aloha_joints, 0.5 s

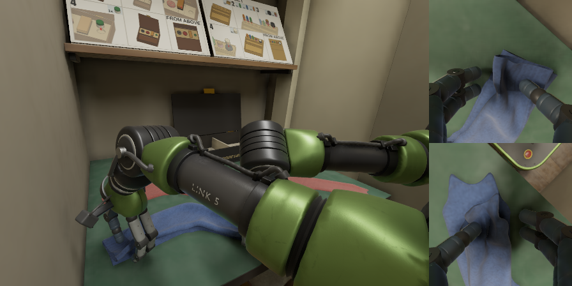R joints -61 10 82 -41 -102 -79, 351 117 25, 2 -2 -100, -71 71 -2, 45, tips 0 -32 146, 12 30 146, -12 30 147. L joints 20 -11 105 -8 -53 -168, 438 367 25, 2 1 -100, 87 50 3, 45, tips 0 32 145, 12 -31 147, -12 -31 146. Torso joints 694. Base. Camera 76 388 355, 82 -48 -31, -49 -87 4
[0.355, -0.194, 1.835, -0.138, -0.925, -2.932, 0.36, 0.000, 0.032, 0.145, 0.012, -0.031, 0.147, -0.012, -0.031, 0.146, -1.067, 0.177, 1.425, -0.707, -1.780, -1.379, 0.36, 0.000, -0.032, 0.146, 0.012, 0.030, 0.146, -0.012, 0.030, 0.147, 0.694, 0.000, 0.000, 0.000]

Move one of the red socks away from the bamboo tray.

[0.349, -0.184, 1.926, -0.133, -1.026, -2.942, 0.39, 0.000, 0.035, 0.145, 0.012, -0.034, 0.147, -0.012, -0.034, 0.146, -1.059, 0.178, 1.526, -0.725, -1.851, -1.454, 0.39, 0.000, -0.035, 0.146, 0.012, 0.033, 0.146, -0.012, 0.033, 0.147, 0.694, 0.000, 0.000, 0.000]
